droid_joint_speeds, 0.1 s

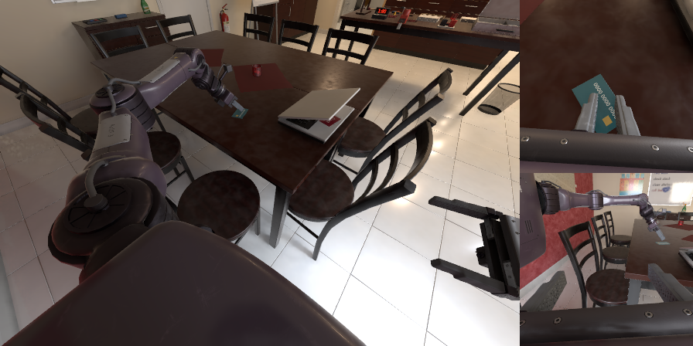R joints 37 67 -31 110 -52 61 -137, 404 -121 160, -23 97 -7, 97 23 10, 110. L joints 88 71 -84 50 -59 19 -120, 619 596 37, 61 -17 -77, -26 -96 1, 22. Torso joints 514. Camera 113 50 460, 49 41 -77, 64 -77 0

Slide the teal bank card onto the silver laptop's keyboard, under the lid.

[0.01, -0.01, -0.01, -0.01, -0.01, 0.00, 0.00, 0.00, -0.05, -0.21, -0.06, -0.40, 0.12, 0.12, -0.16, 0.77, 0.000]
